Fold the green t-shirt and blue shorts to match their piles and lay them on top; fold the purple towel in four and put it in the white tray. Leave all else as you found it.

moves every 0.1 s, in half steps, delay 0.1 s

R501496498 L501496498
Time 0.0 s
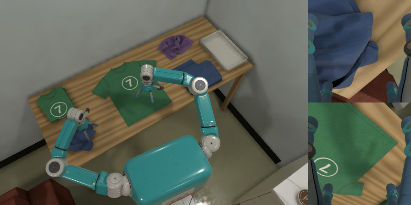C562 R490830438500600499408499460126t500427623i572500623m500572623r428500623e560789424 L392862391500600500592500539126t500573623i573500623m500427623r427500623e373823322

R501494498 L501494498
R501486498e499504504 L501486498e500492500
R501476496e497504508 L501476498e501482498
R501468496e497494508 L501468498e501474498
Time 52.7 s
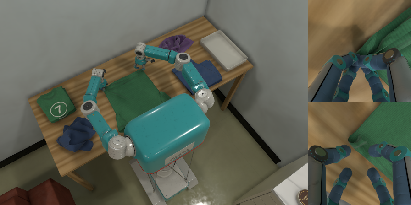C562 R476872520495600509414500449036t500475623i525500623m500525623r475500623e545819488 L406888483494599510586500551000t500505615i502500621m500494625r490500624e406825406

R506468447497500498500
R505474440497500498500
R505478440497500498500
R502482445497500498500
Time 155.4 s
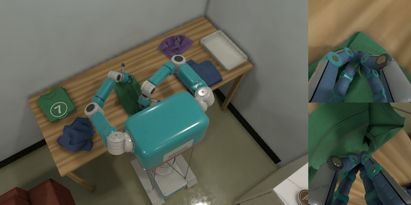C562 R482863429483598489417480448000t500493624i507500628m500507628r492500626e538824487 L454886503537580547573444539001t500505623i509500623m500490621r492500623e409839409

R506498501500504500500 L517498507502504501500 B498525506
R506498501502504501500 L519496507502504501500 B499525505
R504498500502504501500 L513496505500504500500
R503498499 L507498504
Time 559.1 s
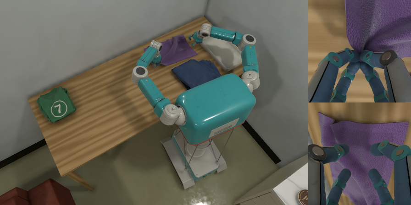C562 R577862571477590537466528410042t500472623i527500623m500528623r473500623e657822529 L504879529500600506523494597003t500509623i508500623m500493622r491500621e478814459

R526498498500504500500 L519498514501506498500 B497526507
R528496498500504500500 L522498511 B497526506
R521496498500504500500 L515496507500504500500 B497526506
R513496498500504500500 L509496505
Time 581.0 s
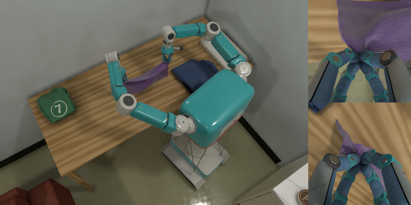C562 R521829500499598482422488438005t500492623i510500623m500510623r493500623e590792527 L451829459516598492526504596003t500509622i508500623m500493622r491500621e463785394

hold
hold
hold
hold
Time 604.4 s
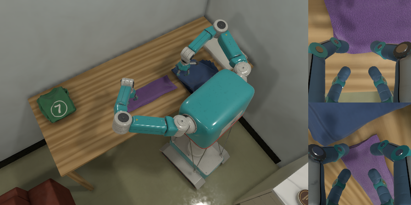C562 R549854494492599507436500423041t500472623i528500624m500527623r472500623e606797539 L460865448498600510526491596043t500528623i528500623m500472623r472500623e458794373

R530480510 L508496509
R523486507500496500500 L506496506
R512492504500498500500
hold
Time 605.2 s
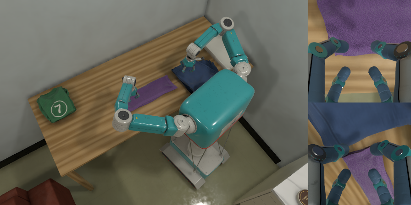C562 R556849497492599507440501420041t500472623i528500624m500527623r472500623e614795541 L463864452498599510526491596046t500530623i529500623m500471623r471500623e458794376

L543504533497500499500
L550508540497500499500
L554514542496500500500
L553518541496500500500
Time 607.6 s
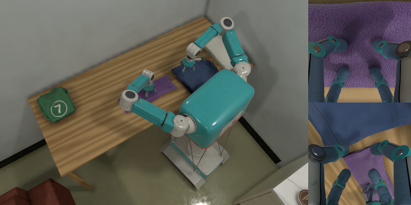C562 R556849497492599507440501420041t500472623i528500624m500527623r472500623e614795541 L490889474500600500526500597048t500531623i531500623m500470623r469500623e463807412

L502508499
L502508499
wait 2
L501504497t500495500i496500500m500505500r504500500
hold
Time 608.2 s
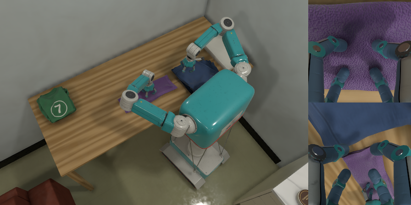C562 R556849497492599507440501420041t500472623i528500624m500527623r472500623e614795541 L490890474500600500526500597048t500530623i531500623m500469623r470500623e463807412

L502504499t500495500i495500500r504500500
Lt500495500i495500500m500505500r504500500
Lt500495500r504500500
Lt500495500i495500500m500505500r504500500
Lt500494500i495500500m500505500r505500500
Lt500494500i495500500m500505500
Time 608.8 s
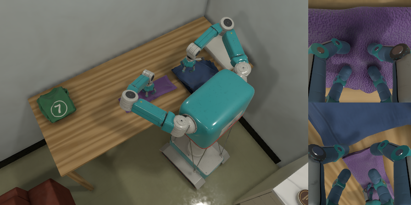C562 R556849497492599507440501420041t500472623i528500624m500527623r472500623e614795541 L490890474500600500526500597035t500523624i526500623m500475623r474500623e463807412

Lt500494500i494500500m500506500r505500500
Lt500493500r505500500
Lt500493499i493500499m500507499r506500499
Lt500493499i492500499m500502499r506500499
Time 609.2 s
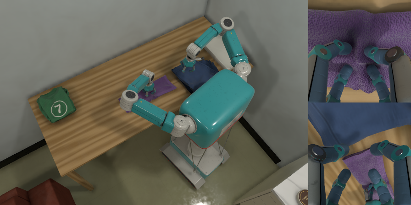C562 R556849497492599507440501420041t500472623i528500624m500527623r472500623e614795541 L490890474500600500526500597028t500517624i524500624m500476624r476500624e463807412

Lt500493499r506500499
Li498500499m500501499r506500500
Lt500498499r506500499
Lr507500499
Lt500498499i497500499r504500499
Lt500485491i478500489m500521490r521500488
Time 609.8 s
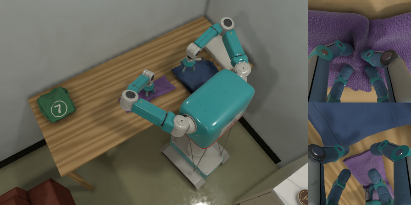C562 R556849497492599507440501420041t500472623i528500624m500527623r472500623e614795541 L490890474500600501526500597021t500512624i522500624m500477624r481500624e463807412

Lt500473481i462500474m500536475r537500472
L501506497t500468472i457500460m500542462r542500459
Lt500471474i462500464m500537467r538500464
Lm500534471
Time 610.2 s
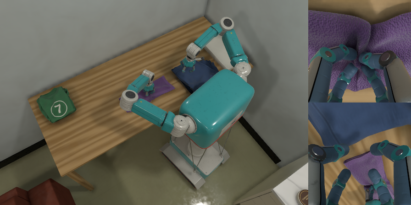C562 R556849497492599507440501420041t500472623i528500624m500527623r472500623e614795541 L490890474500600501526499597006t500507621i514500621m500488618r488500620e463807412

Li463500465m500533472r536500465
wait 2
L502500496
L502494496
L502486496
L501478497
L502472499
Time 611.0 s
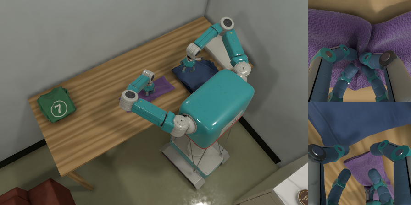C562 R556849497492599507440501420041t500472623i528500624m500527623r472500623e614795541 L490889474500600500526500597005t500507621i514500621m500489618r489500620e463807412

L502470499
L502468499
L502468499e502478496
L502468499
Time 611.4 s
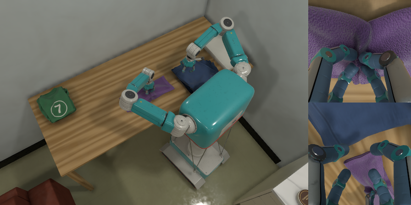C562 R556849497492599507440501420041t500472623i528500624m500527623r472500623e614795541 L490883474500600500526500597005t500507621i514500621m500489618r489500620e463804411

L502468499
L502470499
L502474499
L501480497
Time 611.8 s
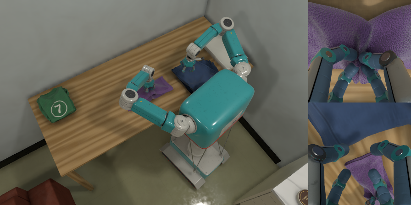C562 R556849497492599507440501420041t500472623i528500624m500527623r472500623e614795541 L491877474500600500526500597005t500507621i514500621m500489618r489500620e464800410

L499484498
L500490500
hold
hold
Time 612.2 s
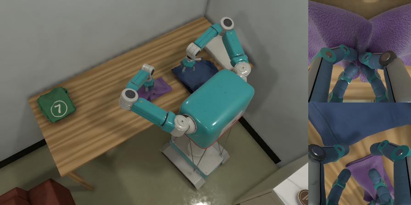C562 R556849497492599507440501420041t500472623i528500624m500527623r472500623e614795541 L490874474500600500526500597005t500507621i514500621m500489618r489500620e464798409

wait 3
L502502499
L502508499
L501512497
L501516497
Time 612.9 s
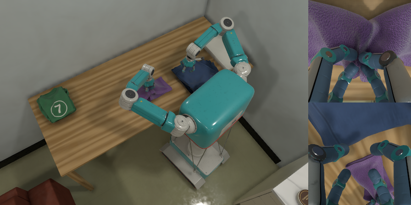C562 R556849497492599507440501420041t500472623i528500624m500527623r472500623e614795541 L490875474500600500526500597005t500507621i514500621m500489618r489500620e464799410

L502518499
L502516499
L501512497
L501510497
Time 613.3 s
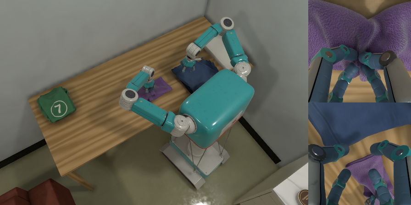C562 R556849497492599507440501420041t500472623i528500624m500527623r472500623e614795541 L490879474500600500526500597005t500507621i514500621m500489618r489500620e464801410

hold
hold
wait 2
Lt500476480i467500472m500527479r532500472
Lt500498496i489500492m500505497r509500493
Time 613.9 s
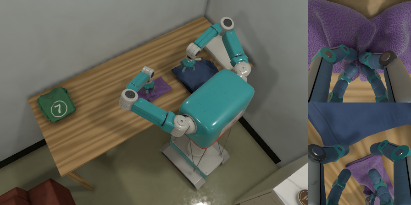C562 R556849497492599507440501420041t500472623i528500624m500527623r472500623e614795541 L490881473500600500526500597005t500507621i514500621m500489618r489500620e463802410

Lt500528503i523500503m500474506r475500503
Lt500539503i535500503m500462506r463500503
Lt500539501i539500502m500459503r460500502
Lt500521499i522500500m500478500r477500500
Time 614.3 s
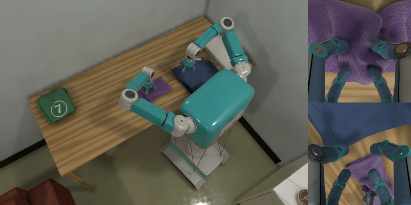C562 R556849497492599507440501420041t500472623i528500624m500527623r472500623e614795541 L490881473500600500526500597060t500537625i536500624m500464624r465500624e463802410

Lt500507499i508500499m500492499r491500499
hold
Lm500501500
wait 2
R493500497 L499494498t500492500i492500500m500509500r506500500
R485504495499500498500 L496488498t500490500i490500500m500510500
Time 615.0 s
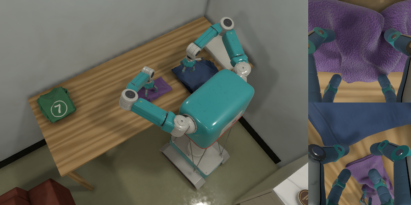C562 R556849497492599507440501420041t500472623i528500624m500527623r472500623e614795541 L490881473500600500526500597085t500549623i549500623m500451623r451500623e463802410

R473508493497500495500 L493482497t500491500i495500500m500505500
R463514489494500494500 L490480495i495500500m500505500r505500500
R453520488494500494500 L485480490m500503500r505500500
R448526487494500494500 L480480486t500498500m500503500r503500500
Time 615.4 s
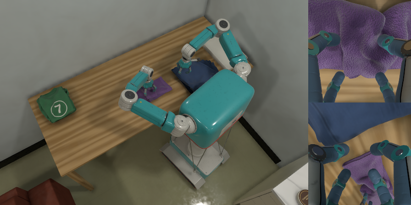C562 R549852496496600504440501420041t500472623i528500624m500527623r472500623e608797539 L488877473500600500526500597067t500539623i541500623m500459623r457500623e463800409

R443530487494500494500 L475484485t500493498i490500498m500509498r509500499
R442532486495500496500 L471492483t500501500i499500500m500501500r502500500
R442534486 L463500478t500502500
R442534486 L456504473m500496501
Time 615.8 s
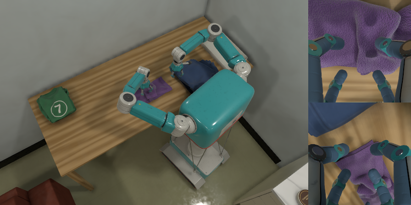C562 R537859493500600500440500420041t500472623i528500624m500527623r472500623e597803535 L482875470500600500526500597060t500537623i536500623m500464622r463500623e461799404

R443538487 L450506472
R446542488e456522470 L450506472e490500468
R453544488 L455510471i501500500
R461544489 L461510474
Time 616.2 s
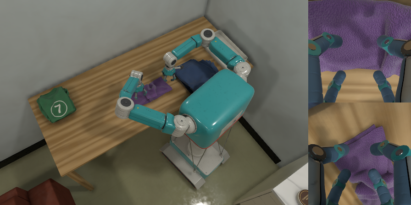C562 R524868491500600500440500420041t500472623i528500624m500527623r472500623e586808529 L472877464500600500526500597065t500539623i538500623m500461623r461500623e459800397

R470550490 L469518479
R477552493 L476522487
R485550495500500500500 L484526489
R491542496 L490524492
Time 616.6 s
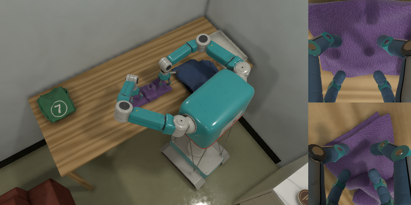C562 R518880489500600500440500420041t500472623i528500624m500527623r472500623e580815524 L465882460500600500526500597065t500539623i539500623m500461623r461500623e457802392

R495532496 L494520494
R498520497 L496514498
R499508498 L499506498
R502502499
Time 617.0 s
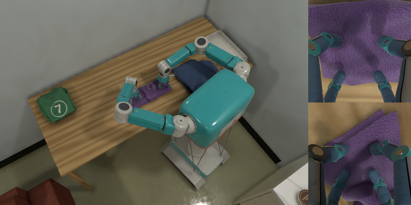C562 R517886489500600500440500420041t500472623i528500624m500527623r472500623e579820522 L464886459500600500526500597065t500539623i539500623m500461623r461500623e457805392

hold
hold
R502500499 L502500499
R500504500 L502506499
R500508500 L501510497
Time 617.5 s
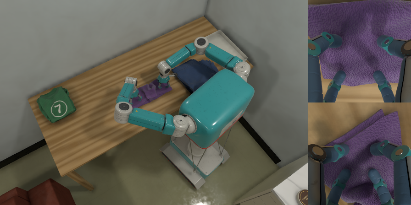C562 R517887489500600500440500420041t500472623i528500624m500527623r472500623e579820522 L464887459500600500526500597065t500539623i539500623m500461623r461500623e457805392

R501510497 L501510497
R501510497 L500510500
R502508499 L500508500
Rm500501500
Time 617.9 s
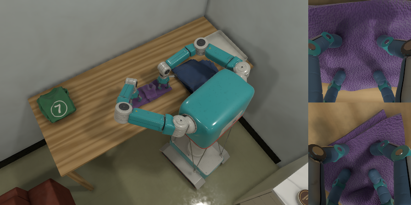C562 R517889489500600500440500420041t500472623i528500623m500527623r472500623e579822522 L464889459500600500526500597065t500539623i539500623m500461623r461500623e456806393

hold
Lt500501500
hold
Rm500501501 Lr499500501
R502504499i500500499 L499502498i501500500
R504504500 L498502497t500501501
R505504501 L494502494
R508504502m500502501 L490502492
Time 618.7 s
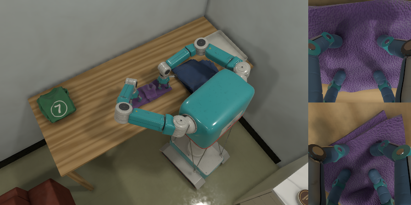C562 R517890489500600500440500420041t500473623i527500622m500527623r472500623e579822522 L464890459500600500526500597065t500539623i539500623m500461623r461500623e456807393

R510504505i501500501 L488502491
R513504506t500499500 L487502489
R513504506 L487504489i502500500
R513504506 L487504489
